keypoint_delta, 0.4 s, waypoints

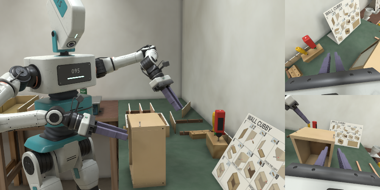R -78 355 1023, 93 34 12, 13 0 -99, 40. L 162 319 1288, 53 77 -35, -55 0 -84, 17. Base. Camera 577, 0 20 98, 100 2 0

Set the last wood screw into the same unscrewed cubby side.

R500500501500500499500500499 L572572611522503528505504537 B500500500
